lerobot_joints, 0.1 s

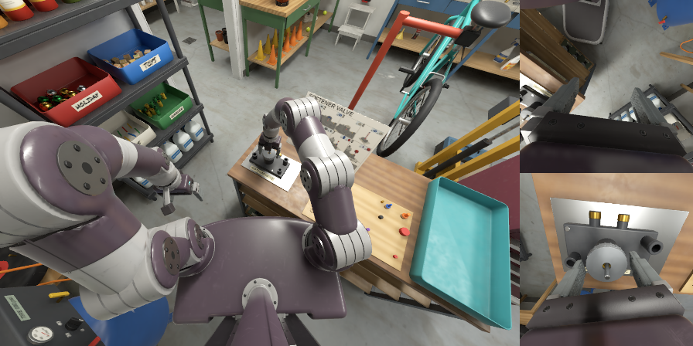R joints -15 57 14 72 0 38 -147, 531 -65 111, -1 0 -100, -32 -95 0, 80. L joints 19 -19 31 137 0 30 -19, 235 248 280, 0 0 -100, 0 100 0, 94. Torso joints 849. Base. Camera 7 -1 857, 48 -1 -88, -3 -100 0
{"right_j1.pos": -14.6, "right_j2.pos": 56.9, "right_j3.pos": 13.9, "right_j4.pos": 71.8, "right_j5.pos": 0.4, "right_j6.pos": 37.7, "right_j7.pos": -147.0, "right_grip.pos": 85, "left_j1.pos": 18.7, "left_j2.pos": -19.0, "left_j3.pos": 31.4, "left_j4.pos": 137.0, "left_j5.pos": 0.1, "left_j6.pos": 30.5, "left_j7.pos": -18.8, "left_grip.pos": 100, "t1.pos": 849.0, "forward.pos": 0.0, "left.pos": 0.0, "turn_left.pos": 0.0}

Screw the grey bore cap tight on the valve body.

{"right_j1.pos": -14.4, "right_j2.pos": 56.8, "right_j3.pos": 14.1, "right_j4.pos": 71.6, "right_j5.pos": 1.0, "right_j6.pos": 37.8, "right_j7.pos": -164.7, "right_grip.pos": 62, "left_j1.pos": 18.8, "left_j2.pos": -18.9, "left_j3.pos": 31.4, "left_j4.pos": 137.0, "left_j5.pos": 0.1, "left_j6.pos": 30.5, "left_j7.pos": -18.9, "left_grip.pos": 100, "t1.pos": 849.0, "forward.pos": 0.0, "left.pos": 0.0, "turn_left.pos": 0.0}
